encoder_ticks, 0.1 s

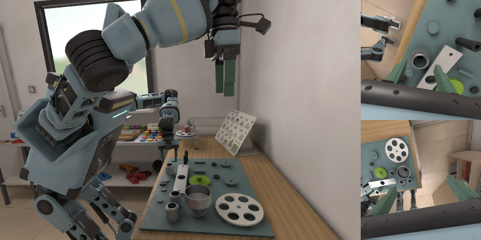R joints 155 34 -103 53 110 -115 20, 569 -349 494, 0 0 -100, 0 -100 0, 110. L joints 124 34 -115 128 -99 70 14, 362 127 93, 0 0 -100, 99 17 0, 60. Torso joints 400. Base. Camera 486 -794 517, -6 98 -21, 100 5 -4
3809,2437,875,2653,3299,742,2274,110,3460,2432,736,3507,919,2843,2213,60,400,0,0,2048

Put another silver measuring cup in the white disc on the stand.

3808,2438,875,2654,3299,742,2274,110,3457,2430,737,3507,915,2841,2216,60,400,0,0,2048
